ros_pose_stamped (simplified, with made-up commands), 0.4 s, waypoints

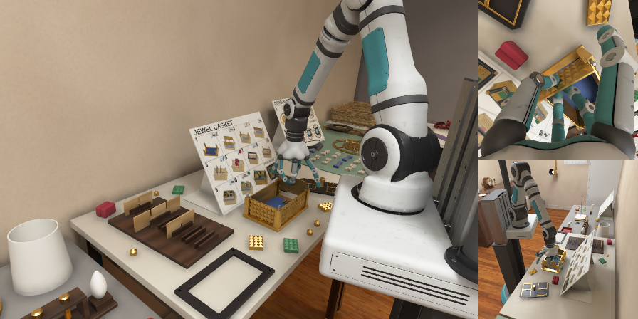R 329 -308 88, -3 0 -100, 27 96 -1, 5, tips 0 -10 146, 89 -29 145, 6 8 146, -6 9 146, -89 -29 145. Base. Camera 144 663 518, 35 -87 -35, -92 -38 5
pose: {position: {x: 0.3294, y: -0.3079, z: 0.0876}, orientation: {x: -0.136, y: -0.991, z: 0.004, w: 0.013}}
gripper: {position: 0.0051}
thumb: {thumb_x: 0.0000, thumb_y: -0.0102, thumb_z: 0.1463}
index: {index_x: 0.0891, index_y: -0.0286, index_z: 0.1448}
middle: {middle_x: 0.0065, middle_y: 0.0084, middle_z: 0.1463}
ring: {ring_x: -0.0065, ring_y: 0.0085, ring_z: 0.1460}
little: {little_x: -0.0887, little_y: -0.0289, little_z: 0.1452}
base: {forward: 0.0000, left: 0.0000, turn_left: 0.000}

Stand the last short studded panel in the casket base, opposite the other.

pose: {position: {x: 0.3302, y: -0.3083, z: 0.0595}, orientation: {x: -0.136, y: -0.991, z: 0.004, w: 0.013}}
gripper: {position: 0.0000}
thumb: {thumb_x: 0.0000, thumb_y: 0.0071, thumb_z: 0.1350}
index: {index_x: 0.0892, index_y: -0.0285, index_z: 0.1448}
middle: {middle_x: -0.0018, middle_y: -0.0082, middle_z: 0.1345}
ring: {ring_x: 0.0014, ring_y: -0.0051, ring_z: 0.1369}
little: {little_x: -0.0891, little_y: -0.0290, little_z: 0.1456}
base: {forward: 0.0000, left: -0.0002, turn_left: 0.000}
